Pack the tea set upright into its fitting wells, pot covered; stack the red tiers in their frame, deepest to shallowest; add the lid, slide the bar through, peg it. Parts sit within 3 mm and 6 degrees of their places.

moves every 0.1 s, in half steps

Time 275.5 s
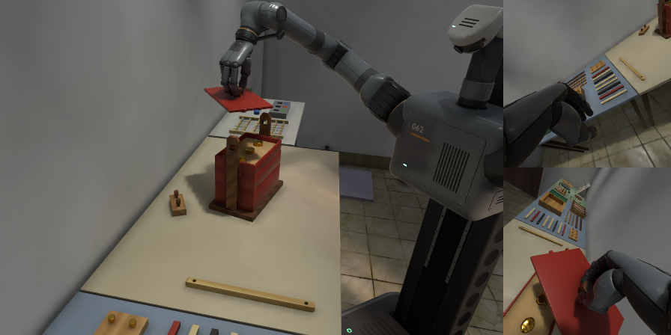C527 R493576510500600501443501418016t517532623i525564625m506563624r486543556e579560574 L587586322500600500600500495019t517471624i525435625m506435624r487460567e687562351

B500500434
R500498504498502500500 B500500429
B500500425
R500498500500500500500 B500500422
R502498500 B500500420
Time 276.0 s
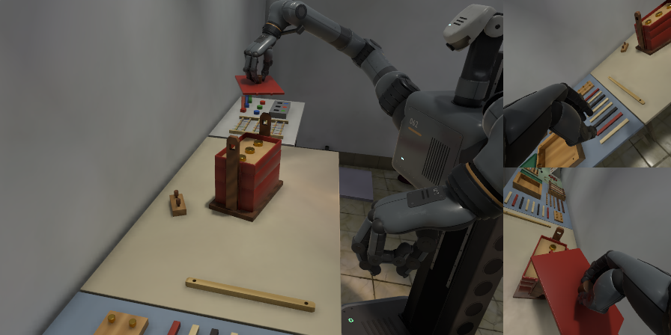C527 R512576554500600500421500439016t517532623i525564625m506563624r486543556e610560589 L546587347500600500594500466019t517471624i525435625m506435624r487460567e653562345

B500500419
L500498502 B500500419
Rt501515495 B500500420
B500500423
B500500426
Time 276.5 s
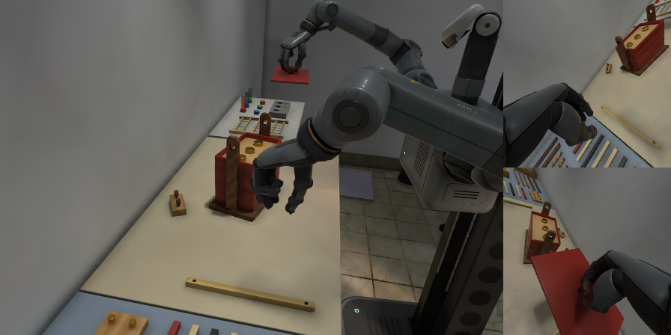C527 R544576591500600500406500465016t517531623i525564624m506563624r486543556e648560594 L513586384500600500579500439019t517471624i525435625m506435624r487460567e615562349

L502500498 B500500430
B500500435
R500500498 B500500441
B500500449
R498498498 B500500456
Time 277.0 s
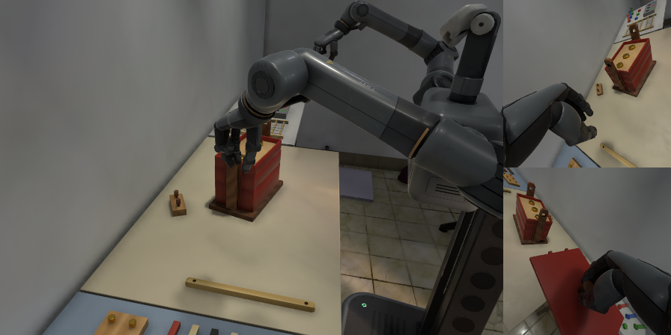C527 R574576611500600500401500487016t517531623i525564624m506562624r486543556e678560591 L498586416500600500564500423019t517471624i525435625m506435624r487460567e588562361

L500500496 B500500464
B500500472
B500500481
L502500498 B500500489
R498498498 L502500496
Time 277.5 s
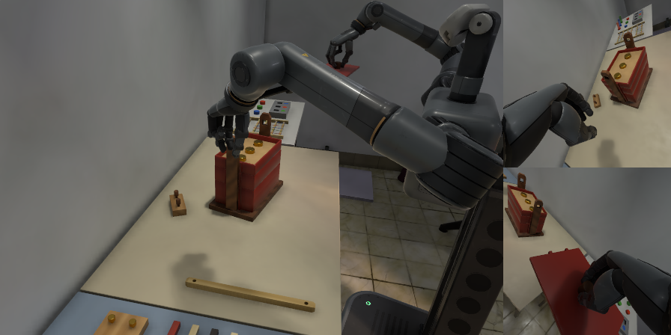C527 R590576619500600500400500498016t517531623i525564624m506562624r486543556e690560587 L493586433500600500555500416019t517471624i525435625m506435624r487460567e577562367

hold
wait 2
R500500500
hold
L500500500
hold
